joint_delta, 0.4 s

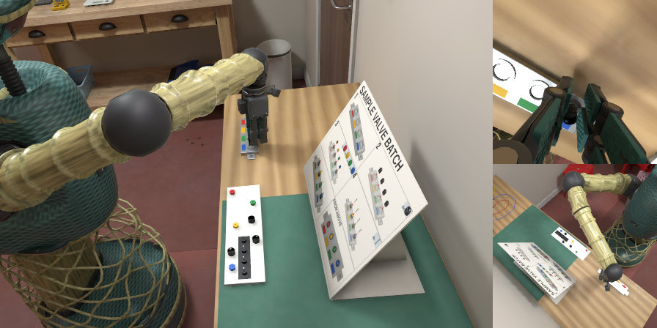R joints 120 12 70 99 118 77 52, 647 145 44, -3 -5 -100, 44 -90 3, 16. Torso joints 421. Base. Camera 839 -838 766, -18 75 -64, 98 15 -10

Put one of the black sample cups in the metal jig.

R496500495504494493503484 B500500500
